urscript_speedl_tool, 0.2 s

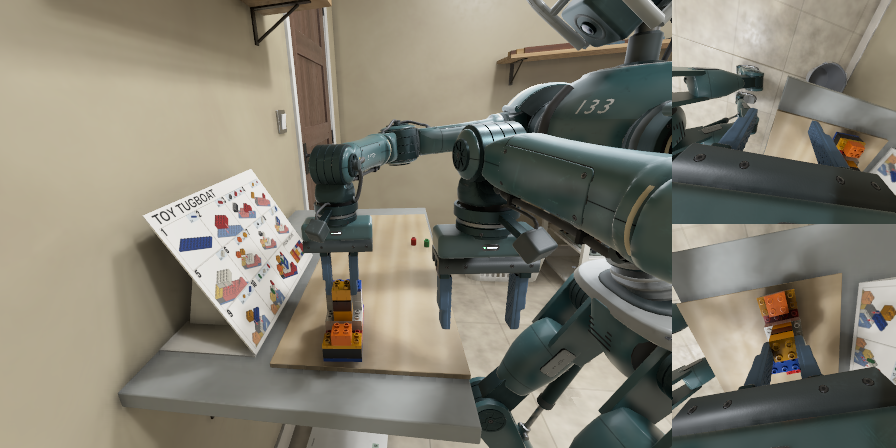R -12 288 510, -1 100 -1, -100 -1 10, 31. L 163 264 368, 0 100 -1, -100 0 10, 72. Base. Camera 401, -2 32 95, 100 7 0

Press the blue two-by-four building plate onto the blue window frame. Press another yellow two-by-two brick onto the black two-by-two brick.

speedl(in_tool([-0.002, -0.006, 0.030, 0.04, -0.03, 0.00]), a=5) # right
rq_move(209) # right
speedl(in_tool([0.000, 0.000, 0.000, 0.00, 0.00, 0.00]), a=5) # left
rq_move(88) # left
set_base([0.000, 0.000, 0.00])
